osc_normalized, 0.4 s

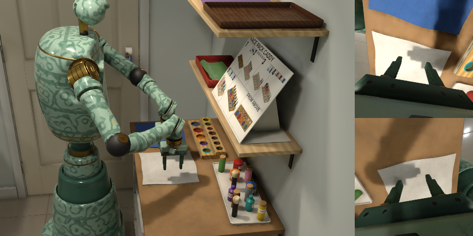R 411 -309 851, 0 1 -100, -100 0 0, 60. L 410 -137 850, 1 2 -100, 100 -1 1, 61. Base. Camera 154 -1751 1896, 16 86 -48, 99 -16 4

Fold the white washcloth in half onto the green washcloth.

[-0.015, 0.013, -0.233, 0.013, -0.010, -0.014, -0.09, -0.020, 0.001, -0.228, -0.009, 0.007, -0.001, -0.11, 0.000, 0.000, 0.000]
